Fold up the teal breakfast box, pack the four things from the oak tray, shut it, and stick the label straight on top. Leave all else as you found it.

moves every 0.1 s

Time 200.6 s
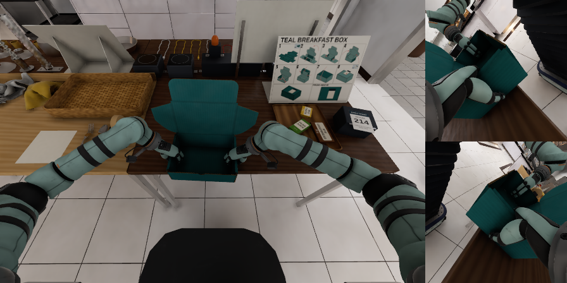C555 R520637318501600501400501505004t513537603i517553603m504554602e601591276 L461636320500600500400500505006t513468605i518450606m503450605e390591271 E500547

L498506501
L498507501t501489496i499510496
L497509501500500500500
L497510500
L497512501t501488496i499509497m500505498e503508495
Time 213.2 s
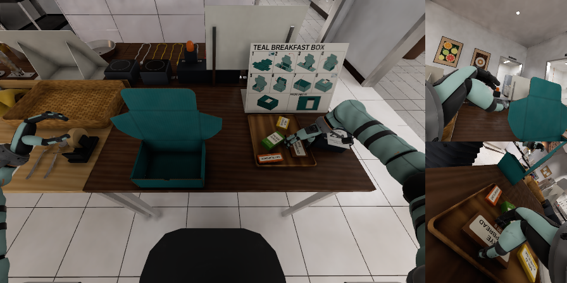C555 R587637339500600500400500499064t513499604i517575606m503576605e613580271 L395583318592520534519556419037t513486604i518436605m504436605e388606221 E500547

Rt500506501i500499500m500498500
Rt500514500i500494500m500495499
Rt501522499i500489500m500492499
Rt501522499i500487500
Ri500486499m500491499
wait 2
Rt501521499
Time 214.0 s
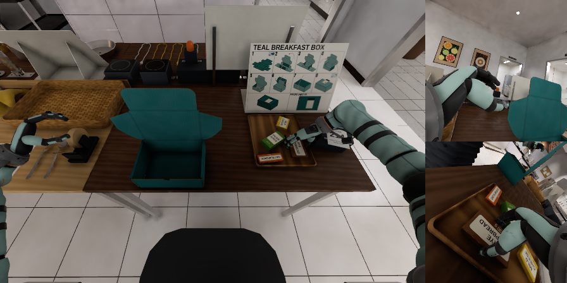C555 R587637339500600500400500499059t513503605i518574605m504574605e613580271 L395583318592520534519556419037t513486604i518436605m504436605e388606221 E500547

hold
R500496499
R500484499
R498470498
R488462492
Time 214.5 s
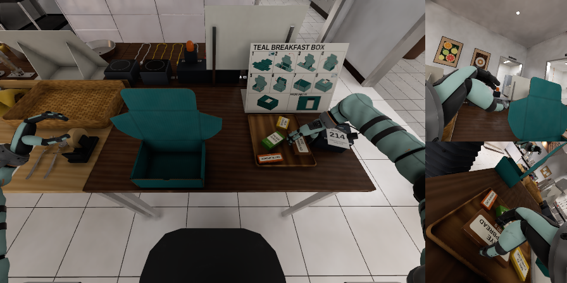C555 R586629338500600500400500500059t513503605i518574605m504574605e615577270 L395583318592520534518556419037t513486604i518436605m504436605e388606221 E500547

R476462485
R464469479
R457476475
R454480474
R453482474
